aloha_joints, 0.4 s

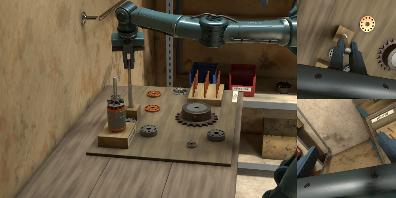R joints 147 54 -107 124 -47 98 -113, 290 -202 1194, 0 0 -100, 0 100 0, 110. L joints 93 36 -84 41 -80 87 -55, 642 332 1035, 15 -26 -96, -88 -48 0, 12. Torso joints 411. Base. Camera -180 1789 1579, 42 -82 -38, -89 -45 -2
[1.621, 0.623, -1.472, 0.718, -1.396, 1.513, -0.966, 0.11, 2.570, 0.943, -1.876, 2.155, -0.814, 1.704, -1.969, 1.00, 0.411, 0.000, 0.000, 0.000]

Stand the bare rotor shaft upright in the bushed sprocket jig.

[1.684, 0.615, -1.466, 0.708, -1.396, 1.576, -0.952, 0.00, 2.572, 0.945, -1.875, 2.158, -0.813, 1.705, -1.968, 1.00, 0.411, 0.000, 0.000, 0.000]
